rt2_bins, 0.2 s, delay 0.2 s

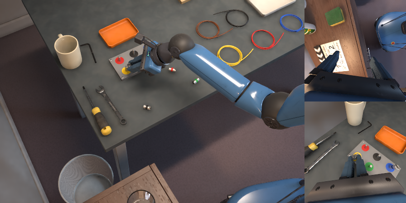R 244 -790 63, 37 -57 -74, -75 -65 13, 13. L 451 -77 150, 14 -17 -97, -80 56 -22, 94. Camera 624 -273 989, -32 -35 -88, -76 65 2

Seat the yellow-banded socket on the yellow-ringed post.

0 129 123 129 113 105 117 255 128 128 128 128 128 128 0
